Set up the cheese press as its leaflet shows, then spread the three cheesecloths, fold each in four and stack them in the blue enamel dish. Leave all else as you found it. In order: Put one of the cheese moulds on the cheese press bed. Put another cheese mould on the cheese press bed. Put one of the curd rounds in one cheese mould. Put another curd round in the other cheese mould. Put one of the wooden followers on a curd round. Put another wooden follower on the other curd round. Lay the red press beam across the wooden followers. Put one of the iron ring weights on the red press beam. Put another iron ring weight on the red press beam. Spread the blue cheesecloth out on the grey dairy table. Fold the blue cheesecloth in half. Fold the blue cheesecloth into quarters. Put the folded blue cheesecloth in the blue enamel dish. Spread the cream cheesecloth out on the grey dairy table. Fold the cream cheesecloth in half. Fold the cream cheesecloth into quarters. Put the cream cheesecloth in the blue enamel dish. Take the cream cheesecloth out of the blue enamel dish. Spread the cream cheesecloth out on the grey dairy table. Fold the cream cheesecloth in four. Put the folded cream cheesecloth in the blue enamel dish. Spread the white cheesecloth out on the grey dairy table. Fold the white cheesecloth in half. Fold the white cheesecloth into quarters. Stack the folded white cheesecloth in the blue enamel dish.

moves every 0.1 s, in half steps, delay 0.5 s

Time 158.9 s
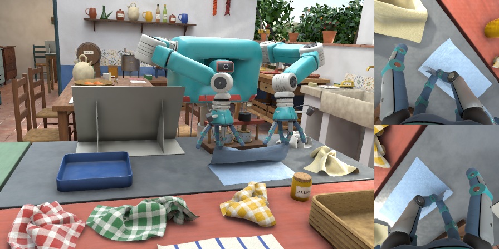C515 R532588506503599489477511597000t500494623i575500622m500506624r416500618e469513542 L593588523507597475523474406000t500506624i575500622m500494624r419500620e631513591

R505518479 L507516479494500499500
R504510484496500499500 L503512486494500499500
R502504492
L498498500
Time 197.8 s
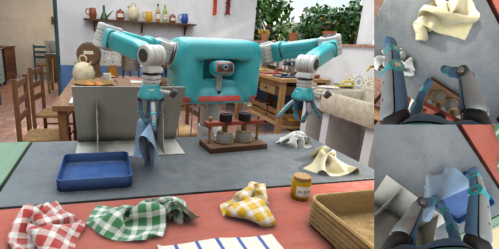C515 R473566503500600500403500477000t500496624i578500621m500509624r425500622e427502558 L614571554500600500523500403026t500520623i590500614m500480623r404500608e657501609

hold
hold
hold
hold
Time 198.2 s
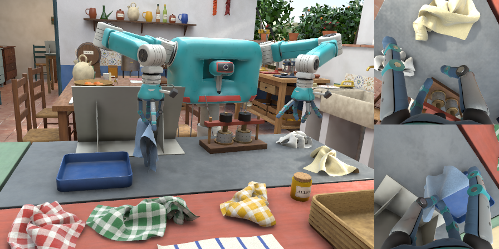C515 R473566503500600500403500477000t500496624i578500621m500509624r425500622e427502558 L614571554500600500523500403026t500520623i590500614m500480623r404500608e657501609

hold
hold
hold
hold
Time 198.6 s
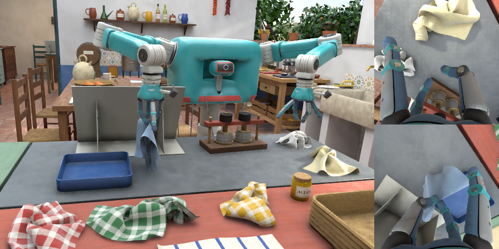C515 R473566503500600500403500477000t500496624i578500621m500509624r425500622e427502558 L614571554500600500523500403026t500520623i590500614m500480623r404500608e657501609

hold
hold
hold
hold
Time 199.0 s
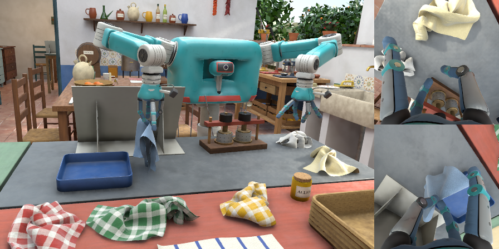C515 R473566503500600500403500477000t500496624i578500621m500509624r425500622e427502558 L614571554500600500523500403026t500520623i590500614m500480623r404500608e657501609

hold
hold
hold
hold
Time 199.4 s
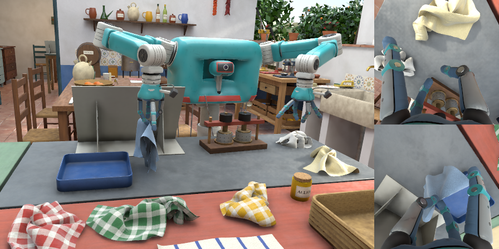C515 R473566503500600500403500477000t500496624i578500621m500509624r425500622e427502558 L614571554500600500523500403026t500520623i590500614m500480623r404500608e657501609

hold
hold
R488498499
R476500496
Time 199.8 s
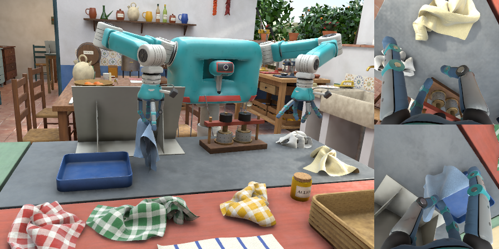C515 R473566503500600500403500477000t500496624i578500621m500509624r425500622e427502558 L614571554500600500523500403026t500520623i590500614m500480623r404500608e657501609

R463504493
R457506491
R451506490
R451506490
R453506490
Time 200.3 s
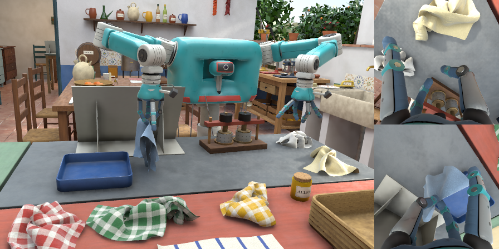C515 R472567502500600500403500477000t500496624i578500621m500509624r425500622e426502558 L614571554500600500523500403026t500520623i590500614m500480623r404500608e657501609

R453508490
R453512490500500502500
R455514491e495502503
R457518491499500504500e498502501
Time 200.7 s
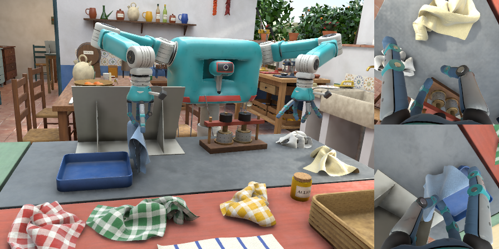C515 R462568500500600500403500477000t500496624i578500621m500509624r425500622e423503561 L614571554500600500523500403026t500520623i590500614m500480623r404500608e657501609

R457518491
R457520491499500504500
R459522492499500504500
R461524492499500504500
